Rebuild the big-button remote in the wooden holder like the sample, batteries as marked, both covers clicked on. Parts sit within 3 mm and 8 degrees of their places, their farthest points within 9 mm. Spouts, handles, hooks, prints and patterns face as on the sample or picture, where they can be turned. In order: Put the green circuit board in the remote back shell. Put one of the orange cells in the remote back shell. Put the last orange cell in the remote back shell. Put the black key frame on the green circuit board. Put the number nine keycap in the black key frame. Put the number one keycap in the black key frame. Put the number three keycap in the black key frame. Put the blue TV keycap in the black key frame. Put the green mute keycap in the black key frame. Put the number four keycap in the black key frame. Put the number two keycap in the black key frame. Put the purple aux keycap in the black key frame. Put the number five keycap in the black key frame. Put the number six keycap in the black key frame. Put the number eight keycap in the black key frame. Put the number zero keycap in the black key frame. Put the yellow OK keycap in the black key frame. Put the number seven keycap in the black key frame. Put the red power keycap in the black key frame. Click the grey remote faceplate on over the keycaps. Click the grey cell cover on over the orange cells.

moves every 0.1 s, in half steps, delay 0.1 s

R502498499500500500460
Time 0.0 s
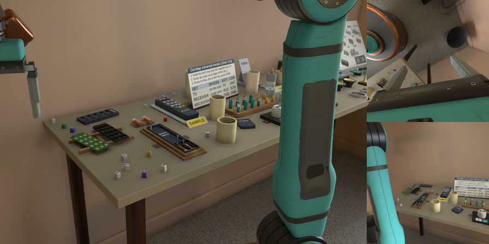C523 R424556377500600500406500467110

R504500507500498500460
R505504518500496500463
R509512544500492500500
R511520572500488500500
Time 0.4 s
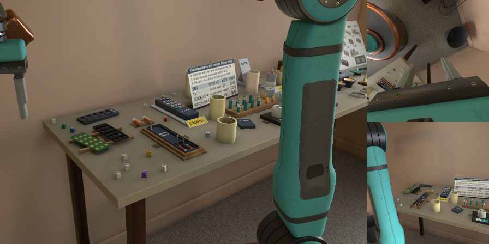C523 R425557379500600500406500465065

R513530601500482500500
R514534624501478502500
R517538637501476502500
R517540644501476502500
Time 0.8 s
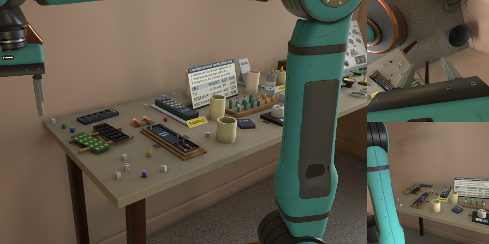C523 R426562397500600499411500455065

R517542644501474502500
R517544644503474501500
R517544644503474501500
R518542646503474501500
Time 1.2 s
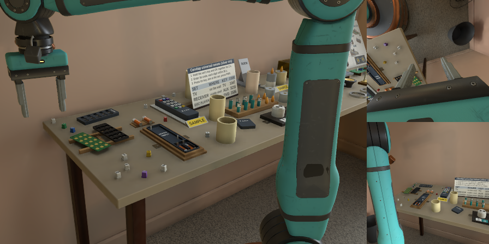C523 R428569417500600499417499445065

R516542647502476499500
R516542647500476500500
R517544644502476499500
R516550642501474502500
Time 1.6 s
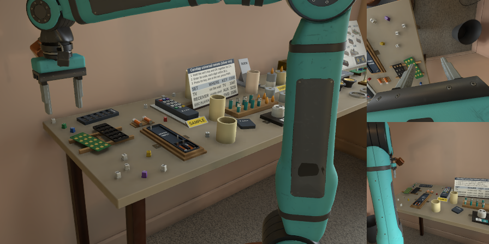C523 R431577443500600499426499433065

R518562634503476501500
R514580622503478501500
R511596598503484501500
R508606571503488501500
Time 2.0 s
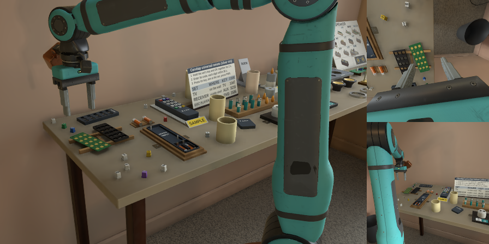C523 R433586461500600499434499425065

R506598542501492502500
R504576521
R503546508
R504522502
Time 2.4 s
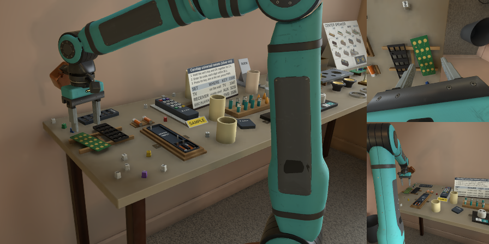C523 R433602468500600500438499422065

hold
hold
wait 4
R503494498
hold
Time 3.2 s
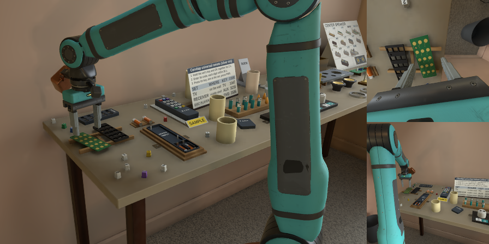C523 R434604469499600500438500422065

hold
hold
R502498499
R502508503
R504520509
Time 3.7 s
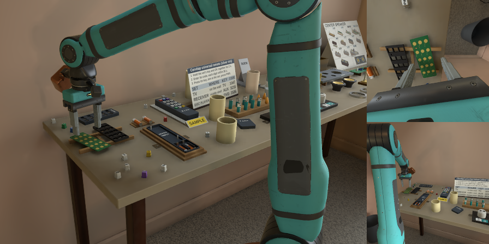C523 R434603469499600500438500422065

R504540514
R504552517500498500500
R503550512
R504538507
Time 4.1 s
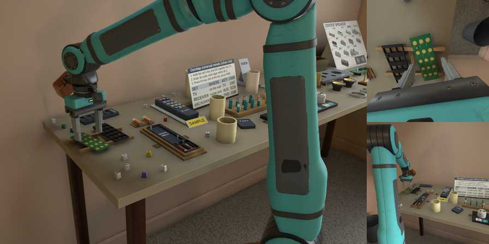C523 R434611471500600500438500421065

R504520502
hold
R502502499
hold
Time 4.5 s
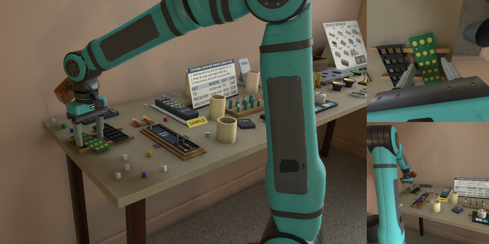C523 R434614471500600500439500421065

R502498499500500500482
hold
hold
hold
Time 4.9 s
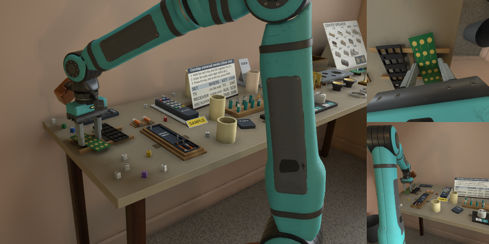C523 R434614471500600500439500421050

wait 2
R503482498
R510468501
R537452509501504502500
R571448518500508500500
R609456529500514500500
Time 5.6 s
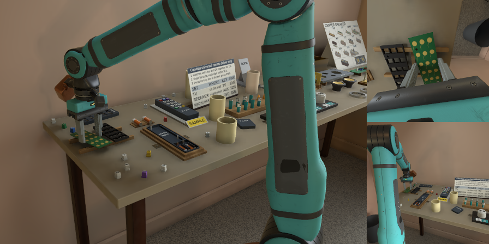C523 R437610472500600500438500422050

R635470536500518500500
R650484541502518499500
R656492542502520499500
R658496541501518497500
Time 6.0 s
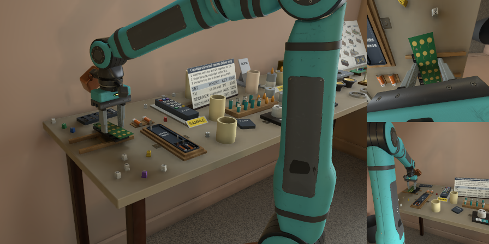C523 R457605478499600500431499428050

R658500541501520497500
R649506539501518497500
R635512536502516499500
R602520525502512499500
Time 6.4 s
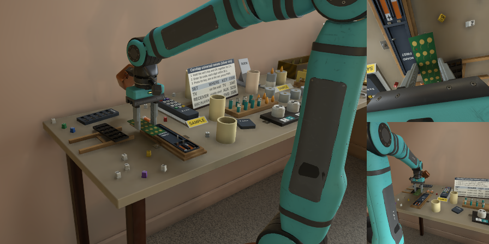C523 R481605485499600499424499435050

R565524515
R533520507
hold
hold
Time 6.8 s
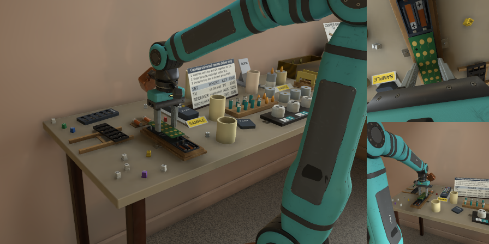C523 R492609487500600500421500439050

R502498499
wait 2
R499498498
R497498495
R496500493
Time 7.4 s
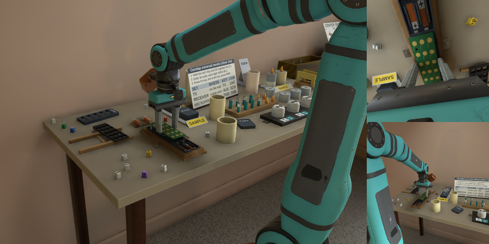C523 R492609487500600500421500439050

R497502495
R499506498
R502508499
R502508499
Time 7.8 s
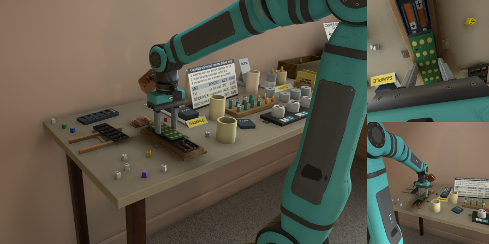C523 R491610487500600500421500439050

R502508499
R502506499
R502504499
R502502499
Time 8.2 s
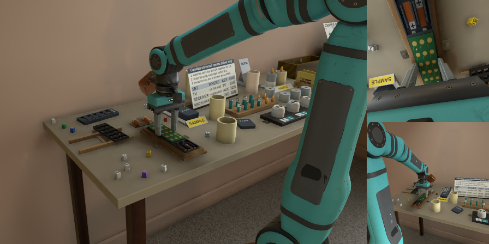C523 R491612487500600500421500439050

hold
R502500499500502500500
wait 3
R502498499
R502496499500500500512
hold
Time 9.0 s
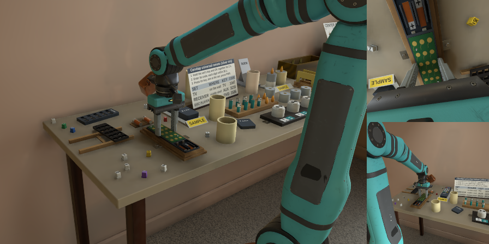C523 R491612487500600500421500439050

hold
hold
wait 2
R502484499
R500472504500506500500
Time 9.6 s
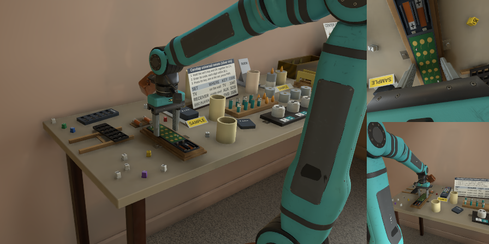C523 R491612487500600500421500439062

R491460520500528500500
R479460537500556500500
R466468558500582500500
R456480569500600500500
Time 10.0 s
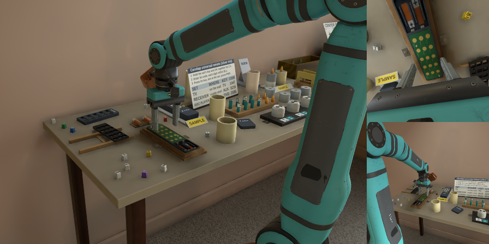C523 R489606490500600500412500453062

R453488575500608500500
R453494578500612500500
R453496578500612500500
R453500578502612499500
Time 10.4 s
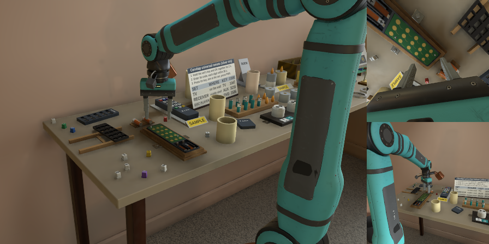C523 R483605501500600500400500503062

R455502574502606499500
R460506567502596499500
R470510550500574500500
R480512535500552500500
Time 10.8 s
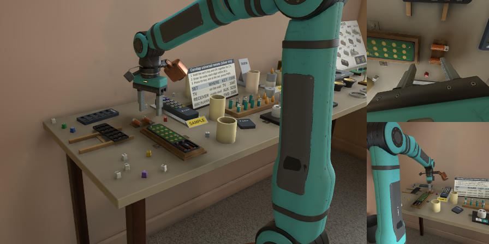C523 R475605514500600500422500563062

R490510518
hold
hold
hold
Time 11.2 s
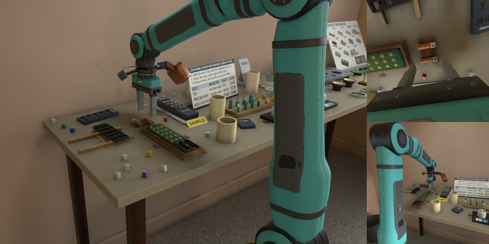C523 R473607517500600500434500575062

hold
R504512502500502500500
R506524506
R506534506
R505532504
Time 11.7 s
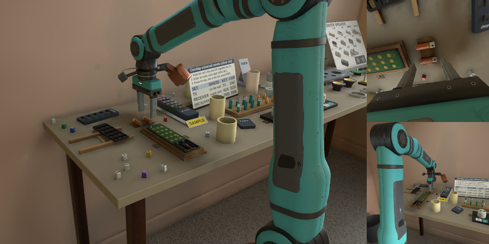C523 R473610518500600500435500576062

hold
R503510498
hold
R502498499501500502477
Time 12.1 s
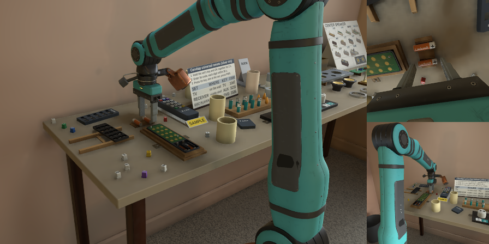C523 R473613518500600500435500576062

hold
hold
hold
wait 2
R503482498
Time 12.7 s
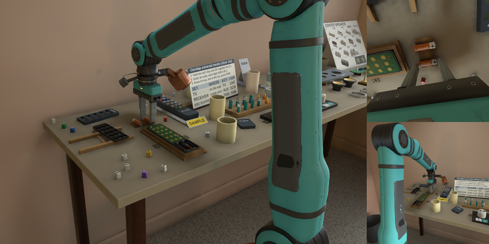C523 R473613518500600500435500576049

R507466493
R525448469
R546442439500502500500
R570452405
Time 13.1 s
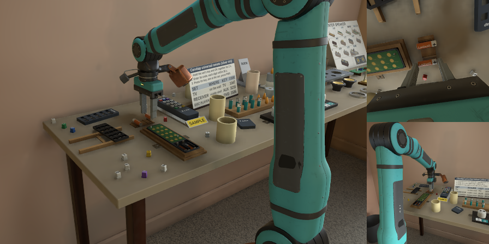C523 R476607515500600500435500576049

R585468381500504500500
R594486370499504498500
R598494365499504498500
R598496365499504498500
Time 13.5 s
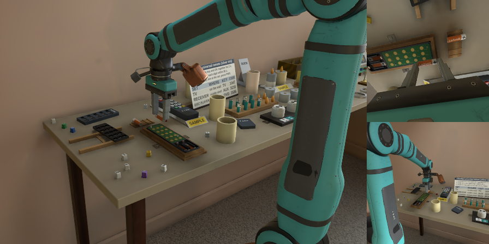C523 R490604496500600501437499577049

R597500363
R594504370498504501500
R586512382
R564520411
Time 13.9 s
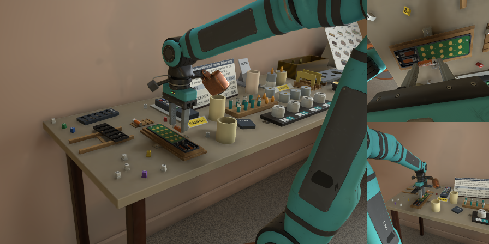C523 R505604475499600500438499579049

R541526442499502498500
R519522471
R508512487
hold
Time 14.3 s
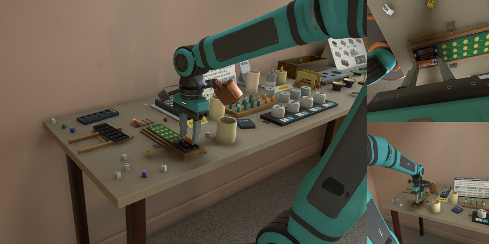C523 R510608468500600500439500579049

hold
hold
R501500502500494500500
R501502502500488500500
R501504502500488500500
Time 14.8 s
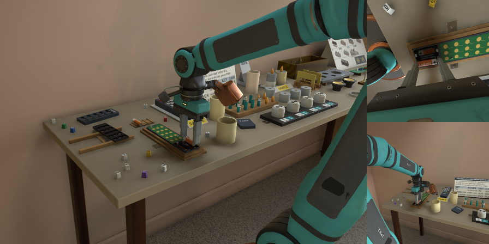C523 R510608468500600500437500578049

R500504500
R502504499
R502506499
R502510499
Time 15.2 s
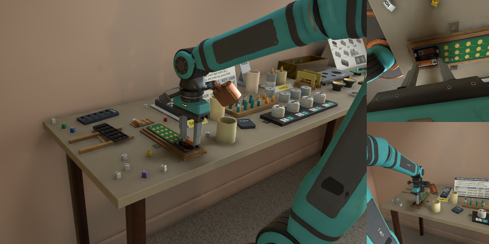C523 R510609468500600500435500576049

R500514500
R500518500
R502520499
R501522497
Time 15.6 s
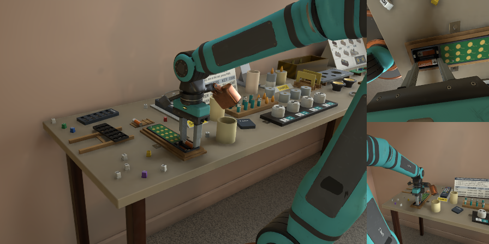C523 R510612468500600500435500576049

R501524497
R501528497
hold
R502528499
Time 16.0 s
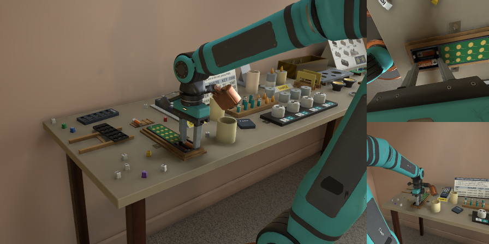C523 R510612468500600500435500576049

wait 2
R502516499
R502504499
R502500499
R502496499500500500510
R502496499500500500505
hold
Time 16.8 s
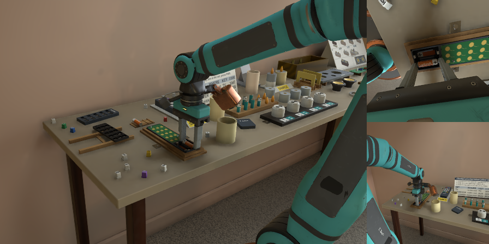C523 R510612468500600500435500576054

hold
hold
R501498497
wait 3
R500484500
R496470505
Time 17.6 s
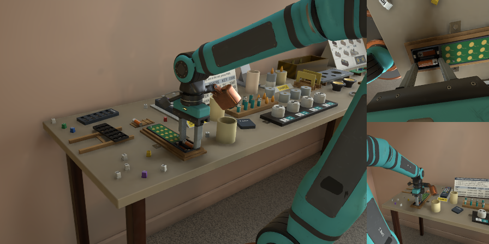C523 R510612468500600500435500576054

R472456527
R445452552500502500500
R415462581
R397476598500504500509
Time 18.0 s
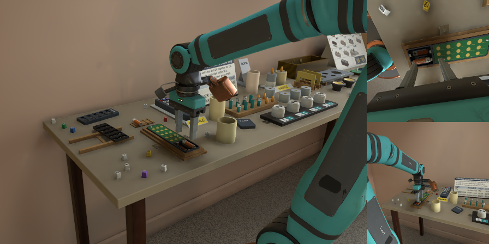C523 R505605473500600500435500576054

R387490609
R384496611500504500500
R384498611501504502500
R385500610501504502500
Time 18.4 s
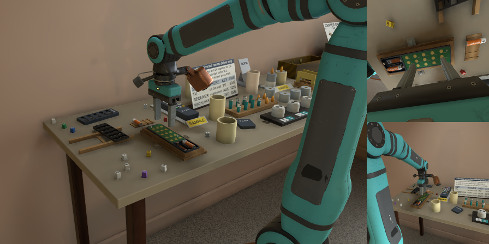C523 R487604490501600500436501577063

R389504605501504502500
R400510596
R422516574
R449518550501502502500
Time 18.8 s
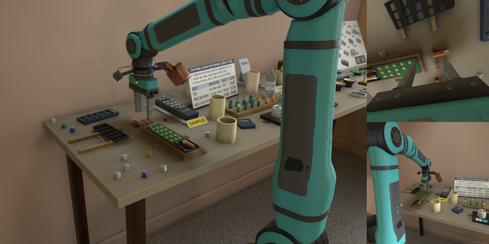C523 R470605507500600500438501578063

R474514526
hold
hold
hold
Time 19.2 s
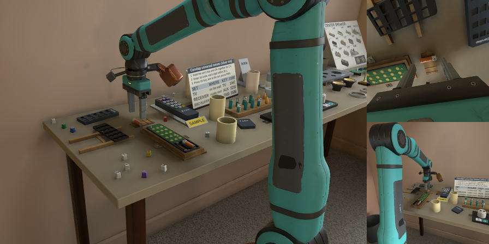C523 R465607512500600500439500579063

hold
R502512499500502500500
R500524500
R500532500
R500530500
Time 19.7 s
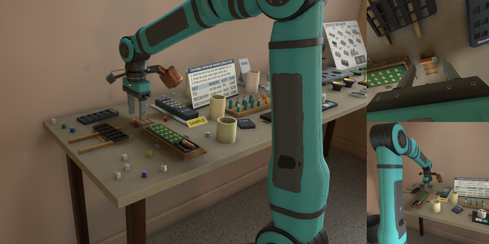C523 R465610512500600500439500579063

R502520499
hold
hold
R502498499500502500476
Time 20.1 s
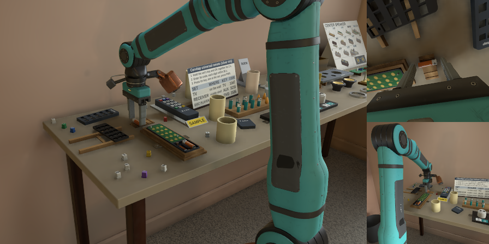C523 R465613512500600500439500579063

hold
hold
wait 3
R502484499
R505470497500494500500
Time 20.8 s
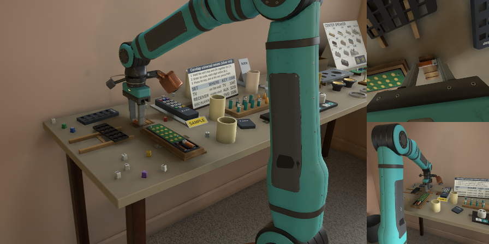C523 R465613512500600500440500580048

R515452486501474502500
R525444472501448502500
R538450456501420502500
R546466446500400500500
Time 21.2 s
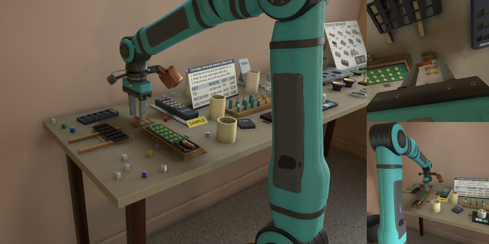C523 R467607510500600500428500569048

R552482440500390500500
R554492439500384500500
R555496438500384500500
R557496437500382500500
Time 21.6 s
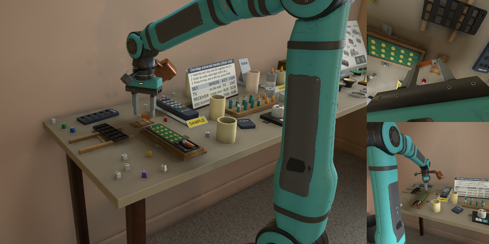C523 R474604500500600500401500516048

R556496435500382500500
R556498435500382500500
R554498436498382501500
R555498438498382501500
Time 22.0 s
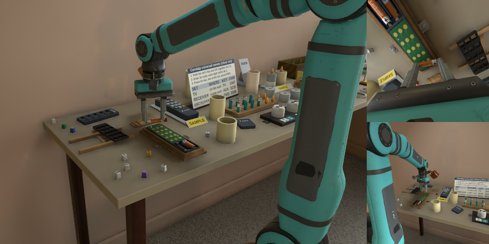C523 R483604490500600500412500453048

R555498438498382501500
R555496438500382500500
R554496436500382500500
R554498436500380500500
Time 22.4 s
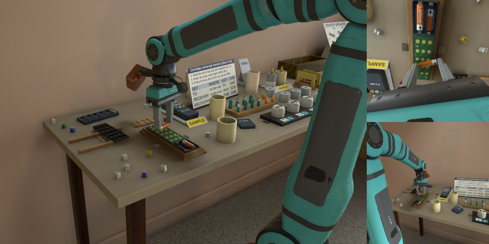C523 R491604481500600500459500409048

R554498436498380501500
R554500436498382501500
R552506440498388501500
R546512446500400500500
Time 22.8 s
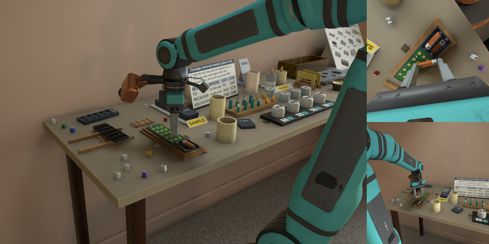C523 R500604471500600500523500403048

R534520461499426498500
R521524474499452498500
R511520488
hold
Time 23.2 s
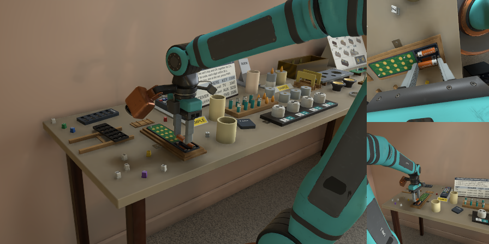C523 R505607465500600500560500420048

hold
hold
R501498497
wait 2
R502498499500498500500
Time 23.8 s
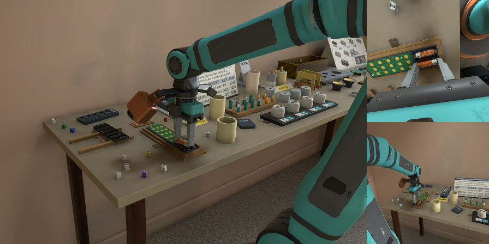C523 R505608464500600500561499421048

R499500498
hold
hold
hold
hold
